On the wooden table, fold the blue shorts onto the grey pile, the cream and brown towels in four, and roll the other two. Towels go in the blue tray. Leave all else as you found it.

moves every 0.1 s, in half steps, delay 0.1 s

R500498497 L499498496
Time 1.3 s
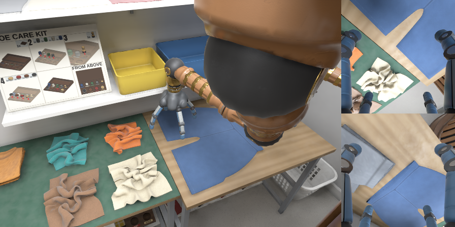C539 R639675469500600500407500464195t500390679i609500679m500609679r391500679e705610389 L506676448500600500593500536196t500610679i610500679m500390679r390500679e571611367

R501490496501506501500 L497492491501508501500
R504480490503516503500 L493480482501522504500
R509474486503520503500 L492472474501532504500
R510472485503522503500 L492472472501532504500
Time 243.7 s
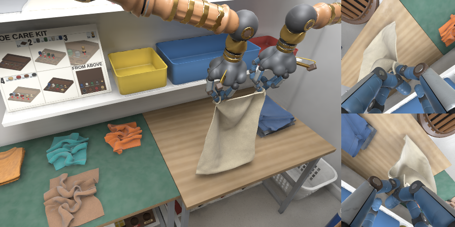C539 R595619435493598518406500465002t500493676i479500642m499514677r428500679e700541449 L548619417494598518406501465002t500507676i479500642m500486677r428500679e459515374

R509480477494500497500 L509480477496500499500
R507480479 L510480479496500499500
R506478477496500499500 L509478477496500499500
R509480477494500497500 L507478476496500499500
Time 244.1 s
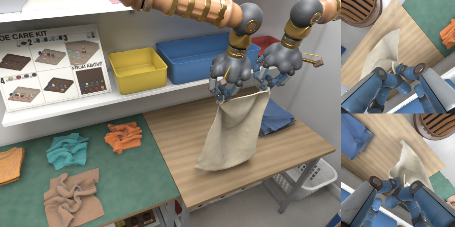C539 R596614430494599515407500465002t500493676i479500642m499514677r428500679e700540450 L549615413495599514406500465002t500507676i479500642m500486677r428500679e459513374

R509480477 L507480479496500499500
R507484476496500499500 L509484477496500499500
R509488477 L509488477496500499500
R509488477497500497500 L509490477496500499500
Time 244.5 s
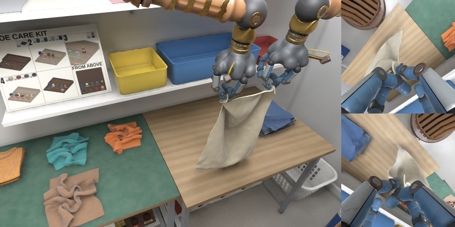C539 R598610426495599511406500465002t500493676i479500642m499514677r428500679e700540450 L551610408496599511406500465002t500507676i479500642m500486677r428500679e458511373

R509488477497500497500 L509488477496500499500e500490503
R507490479496500499500 L507488476
R509490477496500499500 L507490476497500500500
R507488476 L509490477496500499500
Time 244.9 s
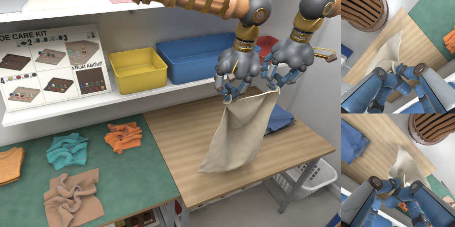C539 R600608421497600509406500465002t500493676i479500642m499514677r428500679e700540450 L553608403497600509406500465002t500507676i479500642m500486677r428500679e458510373

R507490479497500497500 L509490480496500499500
R506494486 L506494486
hold
L500498497
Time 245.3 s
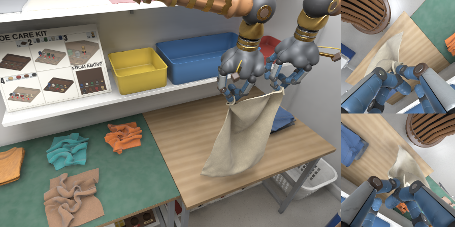C539 R601606417498600507406500465002t500493676i479500642m499514677r428500679e700540450 L554606399498600506407500464002t500507676i479500642m500486677r428500679e458510373

hold
hold
hold
B493500500
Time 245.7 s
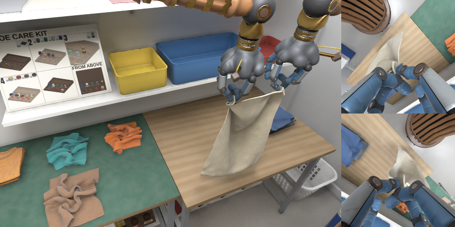C539 R601606417498600507406501465002t500493676i479500642m499514677r428500679e700540450 L554606399498600506407500465002t500507676i479500642m500486677r428500679e458510373

B479500500
R503498492501500501500 B464500500
B454500500
B451500500
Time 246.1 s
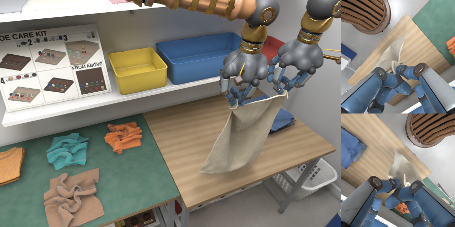C539 R604607411498600506406500465002t500493676i479500642m499514677r428500679e703540441 L556607393498600505407500464002t500507676i479500642m500486677r428500679e461510365

B456500500
B469500500
R493504518 B486500500
hold
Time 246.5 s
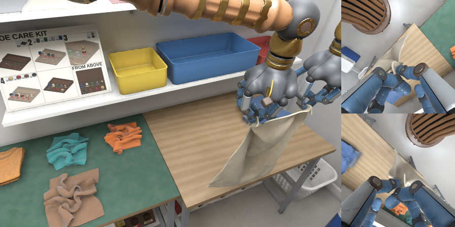C539 R613605388497600508406500465002t500493676i479500642m499514677r428500679e710540424 L565605370497600507406500465002t500507676i479500642m500486677r428500679e468510347

hold
hold
L504496490
hold
